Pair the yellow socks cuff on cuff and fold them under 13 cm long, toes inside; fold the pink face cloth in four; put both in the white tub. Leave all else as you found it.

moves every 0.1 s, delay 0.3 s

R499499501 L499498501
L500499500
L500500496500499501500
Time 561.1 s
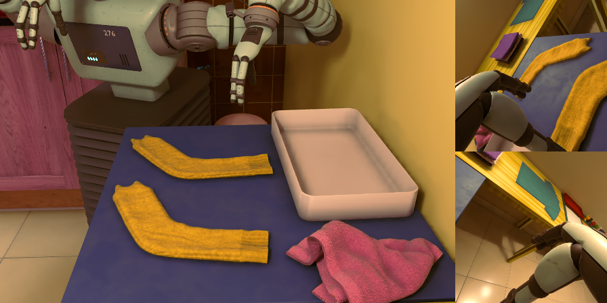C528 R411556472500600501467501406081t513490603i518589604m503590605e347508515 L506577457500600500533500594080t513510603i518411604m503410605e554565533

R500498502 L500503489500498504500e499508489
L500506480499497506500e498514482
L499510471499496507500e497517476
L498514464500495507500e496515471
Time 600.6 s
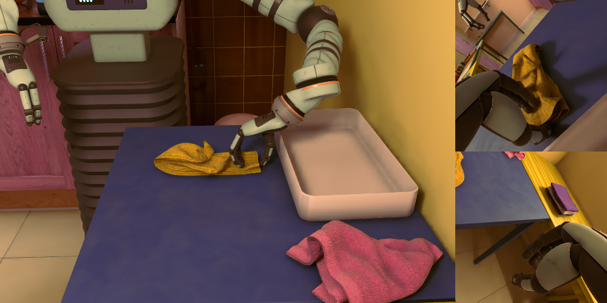C528 R407587447500600499553500415022t513522605i518557606m504557605e322528476 L509613451489599499599511506026t513482604i518444605m503442605e549563521

Lt500495500i500506500m500505500
Lt500494500i500506500m500505500
Lt500494500i500507500m500505500
Lt500494500i500507499m500505500
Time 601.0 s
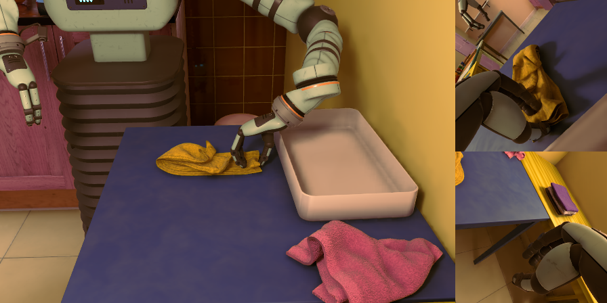C528 R407587447500600499553500415022t513522605i518557606m504557605e322527476 L509613451489599499599511506018t513479605i518449606m503447605e549563521

Lt500494500i500508498m500505500
Lt500493500i500507498m500505500
Lt500492499m500506500
Lt500497499i500502500m500506500
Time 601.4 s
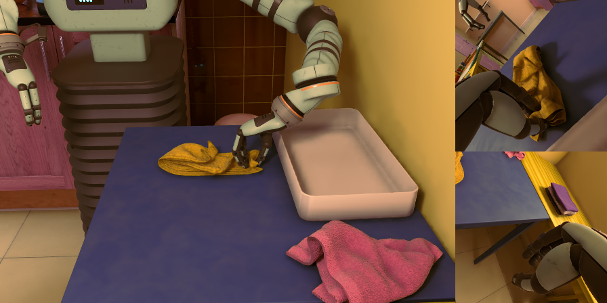C528 R407587447500600499553500415022t513522605i518557606m504557605e322528476 L509613451489599499599511506007t513473605i518455606m503452605e549563521

Lt500493498i499504499m500502499
L501500501t502477492i498513494m501507496
Lt504463483i497522489m501511493
Lt506456473i496529482m501515491
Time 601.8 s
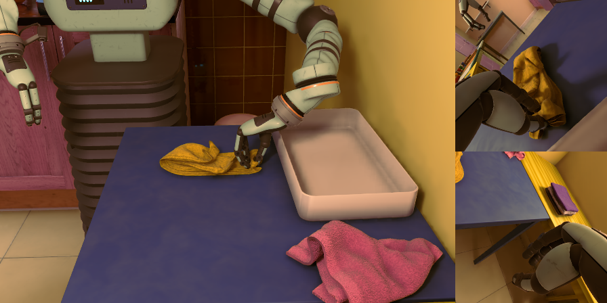C528 R407587447500600499553500415022t513522605i518557606m504557605e322528476 L509613451489599499599511506003t513473606i518457606m503456607e549563521

hold
hold
L494490502500500495500
L488479503500501490500
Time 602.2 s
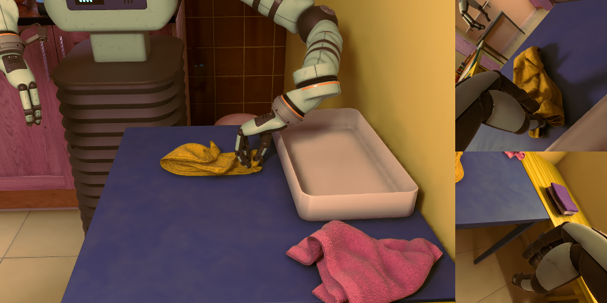C528 R407587447500600499553500415022t513522605i518557606m504557605e322528476 L509613451489599499599511506000t513470605i518457606m504457606e549563521

L482473503500501487500
L476472502500501485500
L466474502501501483500
L457477502501501481500
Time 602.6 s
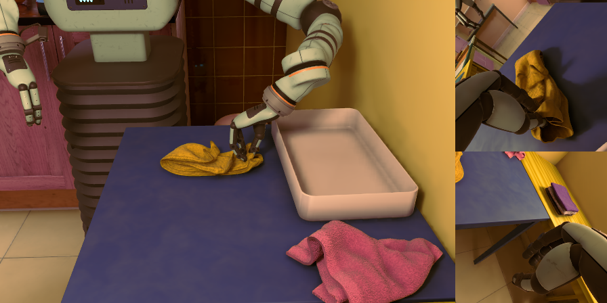C528 R407587447500600499553500415022t513522605i518557606m504557605e322527476 L506608452499600499600501505000t513469605i518457606m504457606e550560520

L452483502500501480500
L449490503500501480500
L449498503501501480500
L451505503501501481500e453501453
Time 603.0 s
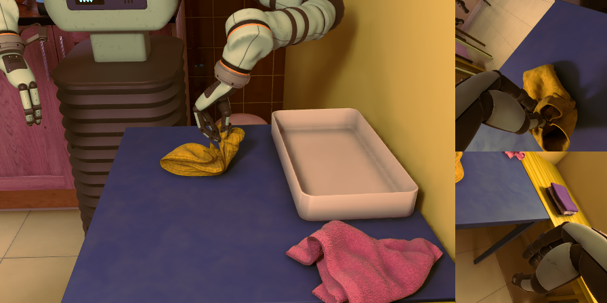C528 R407587447500600499553500415022t513522605i518557606m504557605e322527476 L491598452527596500596473503000t513470605i518457606m504458605e549552509

L458510503500501483500t506458473e453504462
L467513503500501486500
L477515502500500489500
L485514502499500492500
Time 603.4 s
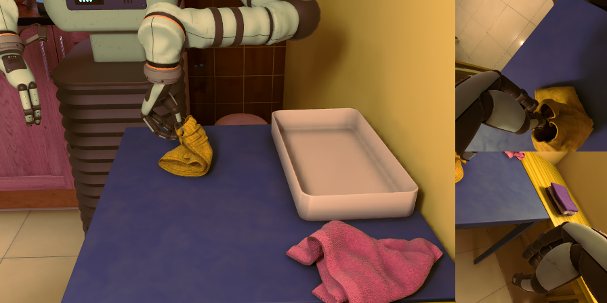C528 R407587447500600499553500415022t513522605i518557606m504557605e322527476 L471598453554584500584446501000t513470605i518458606m504459605e532550487

L493509502499500496500
L498502501500500499500
hold
hold
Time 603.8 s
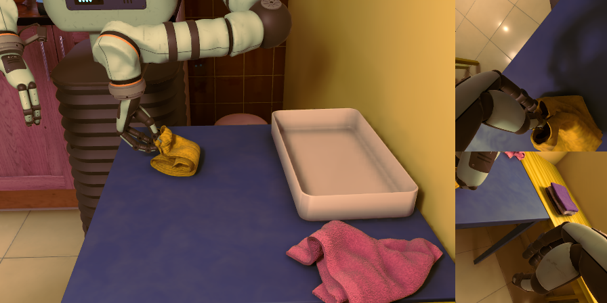C528 R407587447500600499553500415022t513522605i518557606m504557605e322527476 L462605453567574500574433501000t513470605i518458606m504459605e518551478

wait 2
L501499501
hold
L501499501
hold
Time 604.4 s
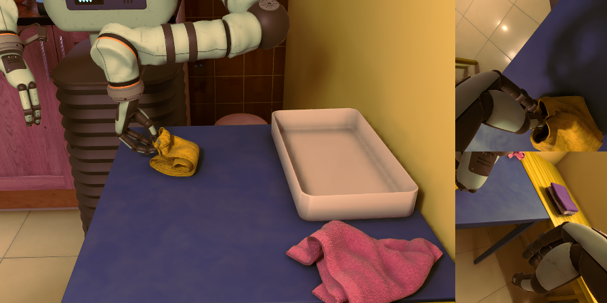C528 R407587447500600499553500415022t513522605i518557606m504557605e322527476 L462605453567574500574433500000t513470605i518458606m504459605e517551477

hold
Lt505458475i496528483
Lt503470485i498517491m500503496
Lt500498497i500494499m500486500
Lt499517499i500478500m500474501
Lt500522500i500478500m500477501
Lt500522500i500478499m500484500
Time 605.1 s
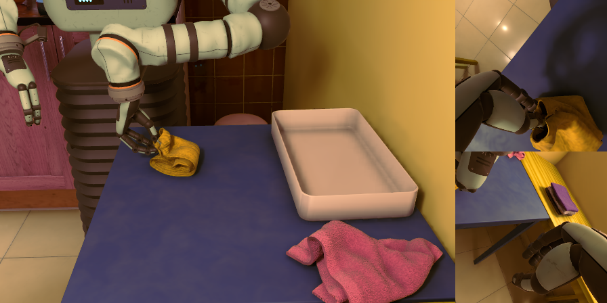C528 R407587447500600499553500415022t513522605i518557606m504557605e322527476 L462605453567574500574433500000t513469605i518457606m504457605e517552478

Lt500510499i500490499m500494499
Lt500503500
hold
Li500501500
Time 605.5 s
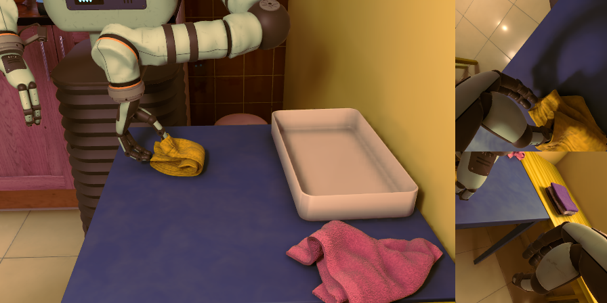C528 R407587447500600499553500415022t513522605i518557606m504557605e322527476 L462605453567574500574433500043t513489605i518433605m504432605e517552478

hold
hold
hold
hold
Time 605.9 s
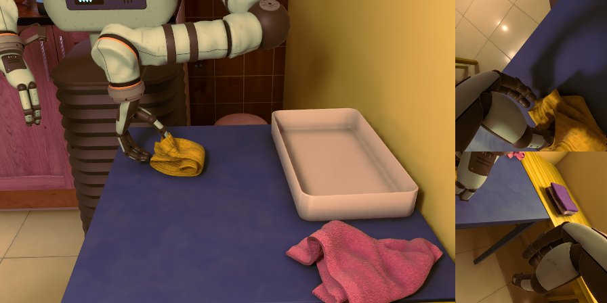C528 R407587447500600499553500415022t513522605i518557606m504557605e322527476 L462605453567574500574433500045t513490605i518432605m504432605e517552478

L499497501
L494488501
L490480501500500501500
L495478501500500506500
L503480501500499513500
L511486500499499520500
L517493500499498525500e538522533
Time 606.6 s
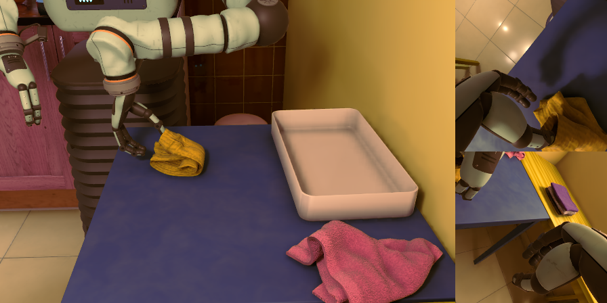C528 R407587447500600499553500415022t513522605i518557606m504557605e322527476 L460601453567574500574433500045t513490605i518432605m504432605e515548476

L522497500500498527500e539526541
L526500499500498527500
L526501499499498527500
L526502499499498527500
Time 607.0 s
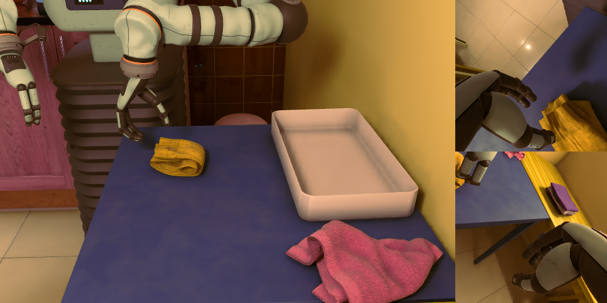C528 R407587447500600499553500415022t513522605i518557606m504557605e322527476 L462595453543590500590457503045t513490605i518432605m504431605e528552485

L525502500499499526500
L523502500499499524500
L517502500500498517500
L510501500500499510500
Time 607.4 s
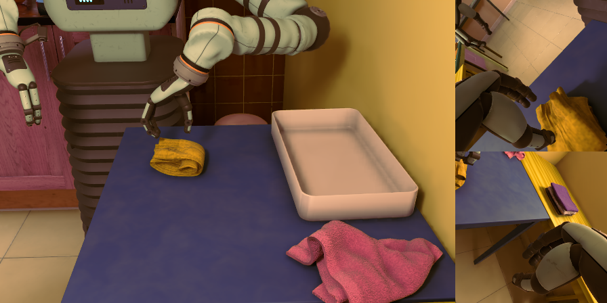C528 R407587447500600499553500415022t513522605i518557606m504557605e322527476 L472596452503600500600497505045t513490605i518432605m504431605e542561505

L504500500500500505500
hold
hold
hold
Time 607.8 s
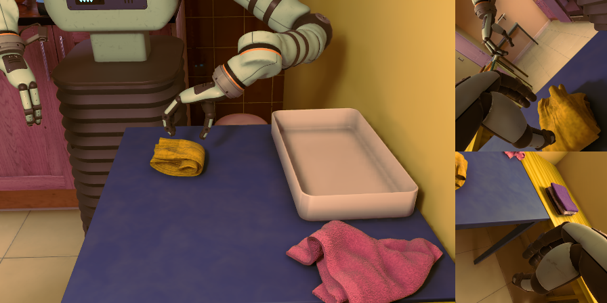C528 R407587447500600499553500415022t513522605i518557606m504557605e322527476 L479597452476597498597524507045t513490605i518432605m504431605e545566516

hold
L503510501
L506521501500501500500
L506524501
L505524501
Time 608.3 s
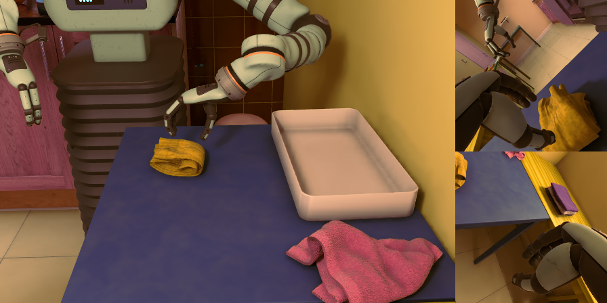C528 R407587447500600499553500415022t513522605i518557606m504557605e322527476 L479597452475597498597525507045t513490605i518432605m504431605e545567516

L503522501e491513503
L500517501e491512501
L499509501
L500502501499501499500
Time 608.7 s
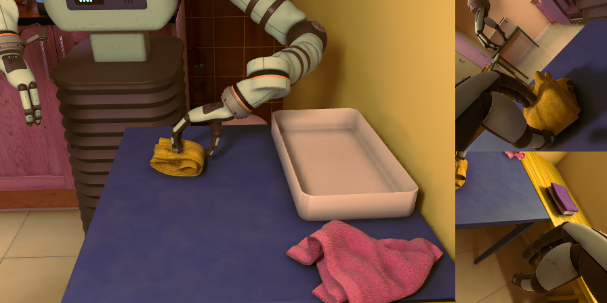C528 R407587447500600499553500415022t513522605i518557606m504557605e322527476 L482608452474597499596526506045t513490605i518432605m504431605e542571518

Lm500500501
L500502500500500500500i500500501m500501501
Lt500499500i500501501
L499501501t499495500i500505500m500505500
